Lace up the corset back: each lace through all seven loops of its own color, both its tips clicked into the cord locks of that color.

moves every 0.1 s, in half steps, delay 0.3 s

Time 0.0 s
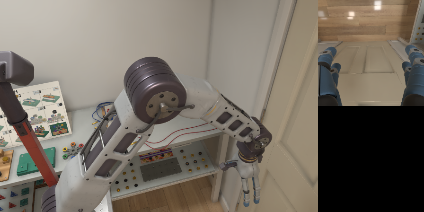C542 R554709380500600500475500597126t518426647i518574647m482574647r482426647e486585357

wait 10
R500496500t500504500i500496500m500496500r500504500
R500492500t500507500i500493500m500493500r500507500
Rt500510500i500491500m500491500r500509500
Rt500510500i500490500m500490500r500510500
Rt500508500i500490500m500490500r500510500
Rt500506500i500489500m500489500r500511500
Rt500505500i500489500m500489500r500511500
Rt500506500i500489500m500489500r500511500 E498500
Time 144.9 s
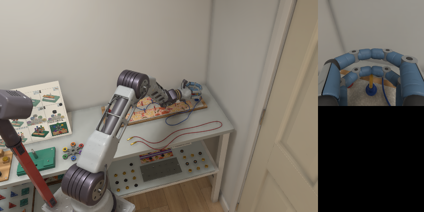C542 R542745562584517551552500415000t518495632i518505632m482506632r482494632e459666472

R499506498
R494506499
R496506498
R494508499
R496508498
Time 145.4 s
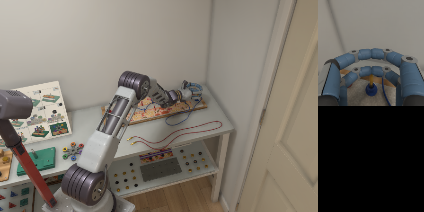C542 R543747562584517551552500415000t518495632i518505632m482506632r482494632e460668473

R493510498
R496510498
R499512498
hold
hold
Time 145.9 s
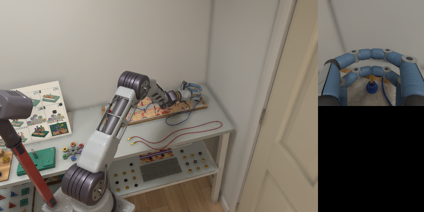C542 R542747562584517551552501415000t518495632i518505632m482506632r482494632e459668473

hold
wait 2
R499514498
R497518500
R497522500
R499522498
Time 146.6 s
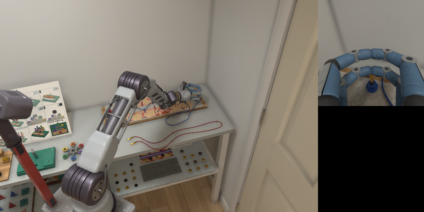C542 R542748562584517551552501415000t518495632i518505632m482506632r482494632e459668473

R500526497
R500526497
R499526498497500500500
hold
hold
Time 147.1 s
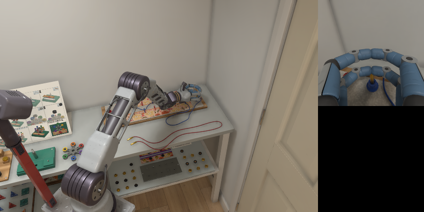C542 R542749562584516551552501415000t518495632i518505632m482507632r482494632e459669473

hold
hold
R499526496
R498528494m500468471
hold
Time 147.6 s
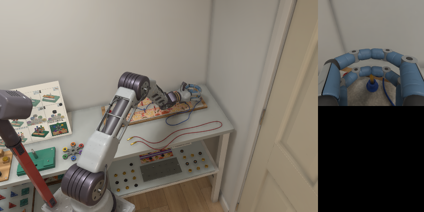C542 R542749562584516551552500415000t518495632i518505632m482506631r482494632e459669474

hold
hold
R499526496
hold
R499528496
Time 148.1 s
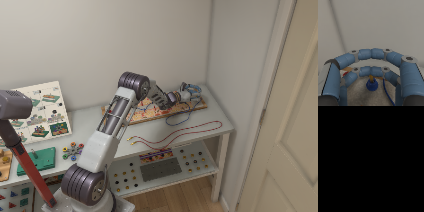C542 R541749562584516551552500415000t518495632i518505632m482504630r482494632e459669474

R499528496m500470472
hold
hold
hold
hold
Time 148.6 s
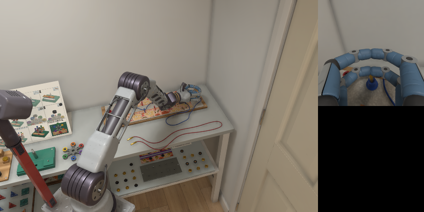C542 R541749562584516551552501415000t518495632i518505632m482504630r482494632e459669474

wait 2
R502508499i500468469m500470473r500532470
R503498500t500515486i500476478m500478482r500524479
R503496500t500501495i500494492m500496495r500506493
Rt500490498i500509498m500510500r500492498
R500498500t500490500i500511500m500512501r500490499
R497496500m500514503r500488501
R493486498m500506501
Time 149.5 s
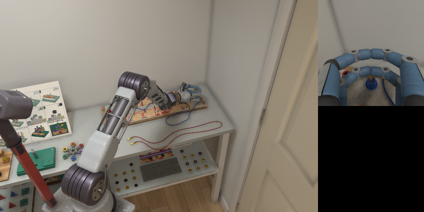C542 R541750562584517551552500415000t518494631i518505631m482504630r482494631e459669473

R489476493r500498500
R485466491m500499500r500501500
R484462490
R489474493
Rr500501500
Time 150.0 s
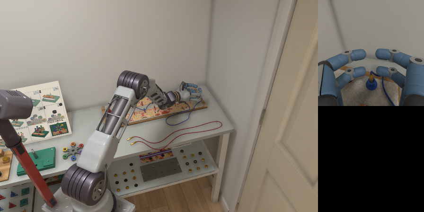C542 R540747561584517551552500415015t518484631i518516631m482517631r482482631e458666473

hold
hold
R477496500498502504500
R452492500496504508500
R422488498493506513500
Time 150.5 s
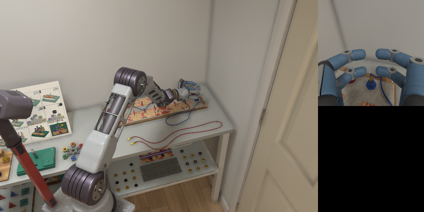C542 R538742559584517551552500415015t518484631i518516631m482516631r482484630e457661471

R408492497491510515500
R394492495490510516500
R394500495489510519500
R396500491491510517500
R397506493491510517500
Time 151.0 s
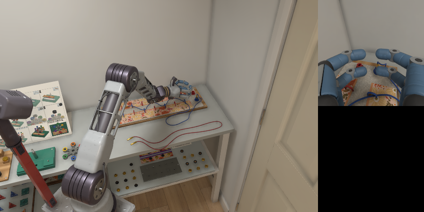C542 R524740559585525547549500413015t518484631i518516631m482516631r482484630e447655470

R397506493491510517500
R397506493492510519500
R396508491492510519500
R396508491492510519500
R396508491492510519500
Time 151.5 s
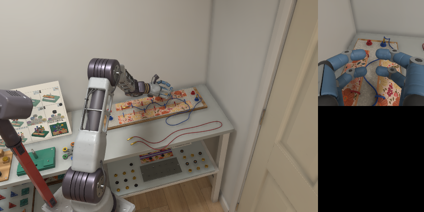C542 R497741557583542537541500409015t518484631i518516631m482516631r482484630e431647470

R396506491492510519500
R397506493494510518500
R398508491494510518500
R398512491494510518500
R403518491494510518500
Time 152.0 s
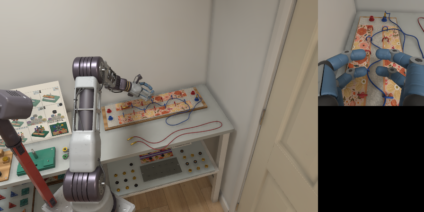C542 R469744555577557527533500406015t518484631i518516631m482516631r482484630e418644468

R428532493496508514500
R456542497497504510500
R482540499
R494530499
R500516500
